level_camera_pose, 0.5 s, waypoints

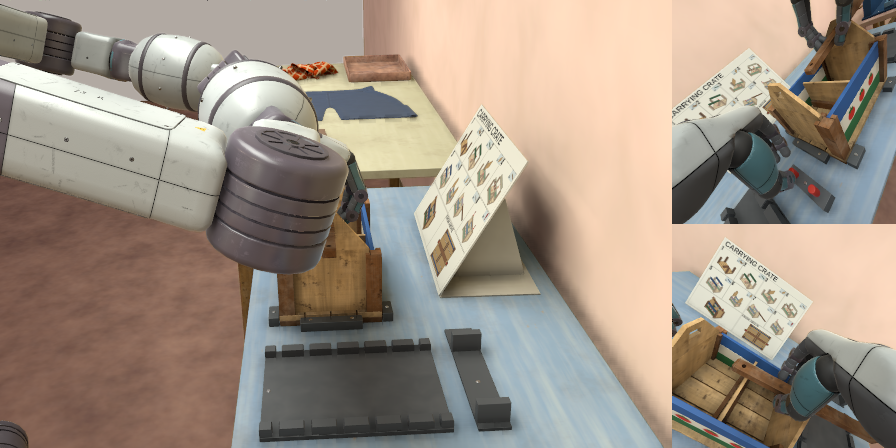R -27 455 1143, 6 100 0, 100 -6 5, 24, tips 22 37 153, 30 82 154, 6 80 154. L -60 538 1402, 6 100 -2, -89 6 46, 24, tips 22 -36 153, 30 -80 154, 6 -80 155. Base. Camera 623, -1 38 92, 100 3 0
R493614536506600500600494505024t500500500i500500500m500500500 L485635601506600498411506546024t500500500i500500500m500500500 B500500500

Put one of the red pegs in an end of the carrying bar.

R493614536506600500600494505017t500503500i499495500m499496500 L485635601506600497412506547025
